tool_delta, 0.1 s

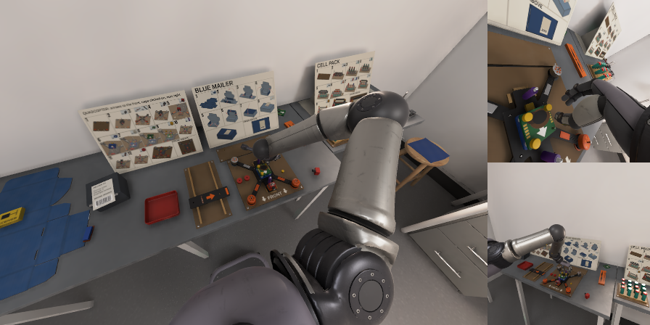R 117 587 420, 1 100 0, 65 0 76, 22, tips 12 22 104, 20 57 105, 6 57 105, -8 34 55. Base. Head -22 55. Camera 665, 0 82 57, 100 0 0

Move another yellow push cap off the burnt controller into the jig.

R513491503500500468499t500501500m500500500r500500500 B500500500
